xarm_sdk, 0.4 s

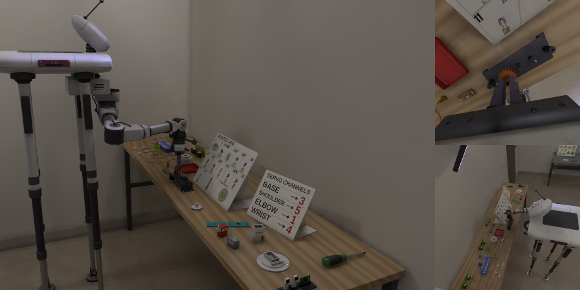R 555 -263 104, 0 0 -100, -34 -94 0, 10. Base. Camera -107 -2041 741, 43 86 -27, 90 -44 3
arm.set_servo_cartesian([554.5, -263.1, 103.7, 179.8, -0.2, -20.1])
arm.set_gripper_position(76)
base.move(0.0, 0.0, 0.0)

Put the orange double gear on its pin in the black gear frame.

arm.set_servo_cartesian([554.5, -263.2, 84.4, 179.9, -0.1, -20.1])
arm.set_gripper_position(0)
base.move(0.0, -0.1, 0.0)
